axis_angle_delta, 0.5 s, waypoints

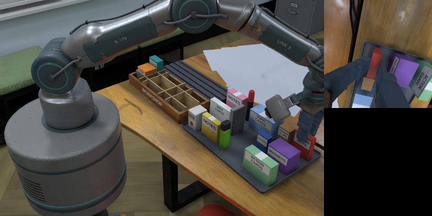R 402 -612 846, 0 1 -100, -93 36 0, 20. Base. Camera -513 -756 1556, 66 48 -58, 57 -82 -3

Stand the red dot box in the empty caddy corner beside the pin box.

position: 0.1 1.4 8.5; rotation: -0.28 0.61 -0.74 0.1; gripper: 1.7
base: 0.1 -0.1 0.0
